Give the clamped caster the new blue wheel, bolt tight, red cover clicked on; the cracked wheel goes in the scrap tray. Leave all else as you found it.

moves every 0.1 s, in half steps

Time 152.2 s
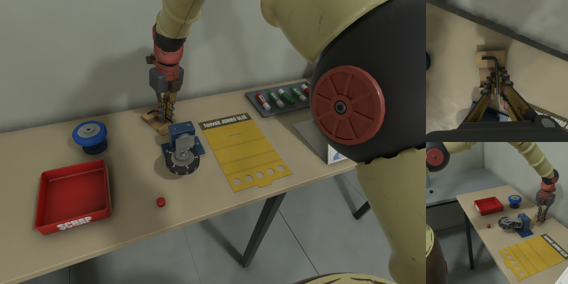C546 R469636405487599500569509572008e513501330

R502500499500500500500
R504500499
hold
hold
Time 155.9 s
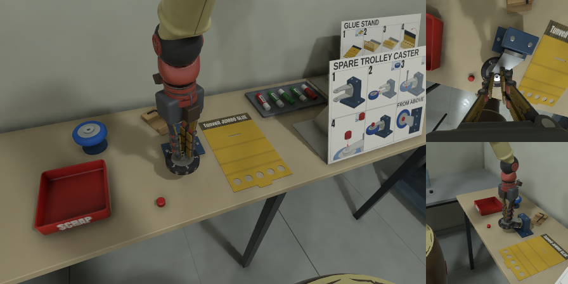C546 R490617352500600500575500567012e521462298

hold
hold
R504496499500456500500
R504496499502414499500
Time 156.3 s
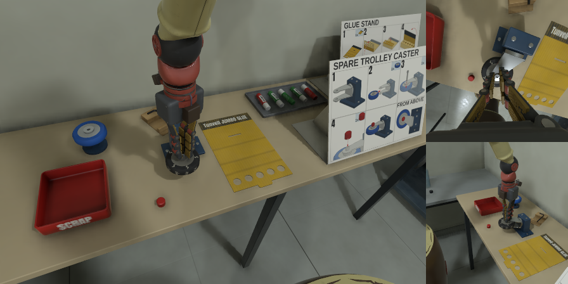C546 R489617351500600500568500573010e521462298

R504496499502390499500
R504496501502388499500
R504496501500388500500
R504496501500388500500
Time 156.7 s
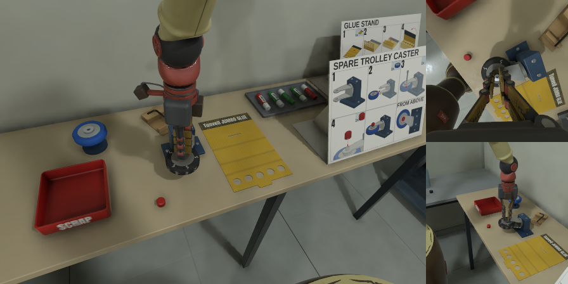C546 R490617351500600500507500600010e521462298

R504496501502388499500
R503496501502388499500
R503496501502388499500
R503496501502388499500
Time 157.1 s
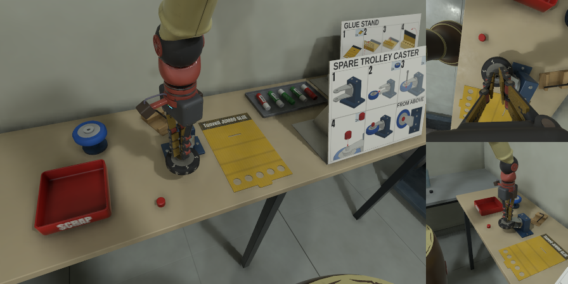C546 R490617351500600500428500569010e521463298

R503496501502386499500
R503496501502386499500
R502496499502388499500
R502496499502388499500
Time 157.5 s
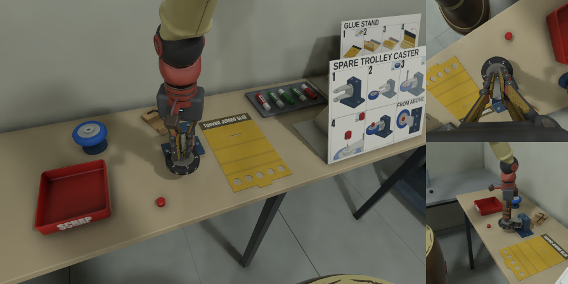C546 R490617351500600500400500498010e521463298

R502496499502388499500
R502496499502390499500
R502496499502390499500
R502496499502390499500
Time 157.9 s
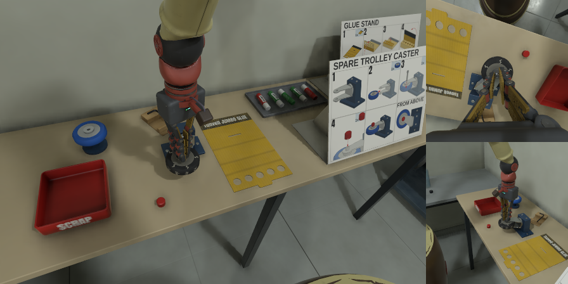C546 R490617352499600500431500428010e522463298

R502496499502388499500
R501496497502388499500
R501496497502388499500
R501496497502390499500
